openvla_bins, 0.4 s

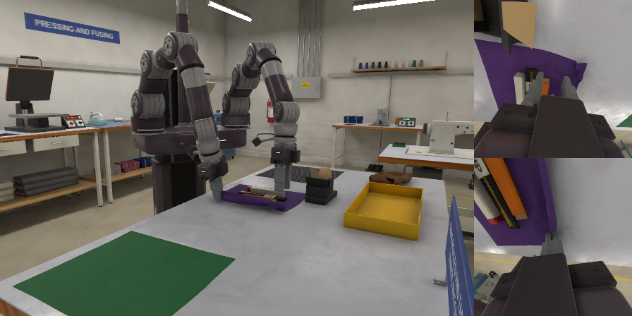R -61 115 1068, 14 89 43, -49 44 -75, 2. L 139 86 1008, -3 99 14, -48 11 -87, 39. Base. Camera 1195, 0 -98 -19

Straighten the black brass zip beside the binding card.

128 128 128 128 128 128 0 140 136 161 136 123 122 105 128 128 128
